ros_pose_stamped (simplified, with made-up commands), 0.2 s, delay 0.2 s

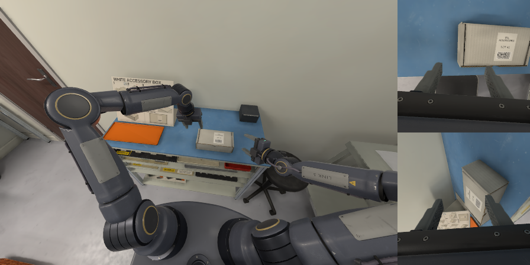R 472 -175 141, 74 50 -45, -51 -3 -86, 69. L 512 101 181, 17 -18 -97, -4 -98 17, 70. Base. Head 8 50. Camera 49 10 702, 63 9 -77, 14 -99 0
right_pose: {position: {x: 0.4715, y: -0.1754, z: 0.1408}, orientation: {x: -0.693, y: 0.496, z: -0.183, w: 0.489}}
right_gripper: {position: 0.0695}
left_pose: {position: {x: 0.5120, y: 0.1009, z: 0.1812}, orientation: {x: 0.992, y: -0.013, z: 0.086, w: 0.087}}
left_gripper: {position: 0.0702}
base: {forward: 0.0000, left: 0.0000, turn_left: 0.000}
head: {pan: 0.139, tilt: 0.880}

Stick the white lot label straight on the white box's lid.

finished: true
